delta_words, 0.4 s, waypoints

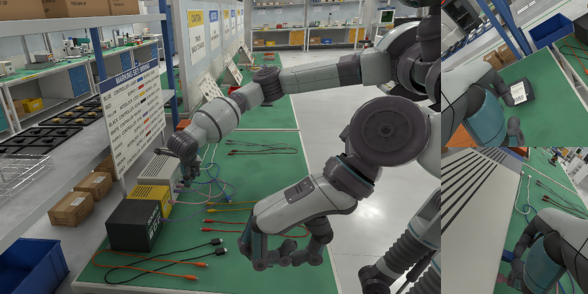R -153 635 1088, -7 100 1, 29 1 96, 0, tips 24 46 132, 28 67 135, 9 56 79. L 78 366 362, -1 100 0, 100 1 4, 10, tips 24 -37 133, 26 -80 135, 9 -54 93. Base. Camera 675, -2 40 92, 100 5 0

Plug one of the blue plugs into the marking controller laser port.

R left 4 away 1 tipaway 0 open 1t502505498i501494497m500500500 L right 0 close 1t500500500i500500500m500500500 B500500500
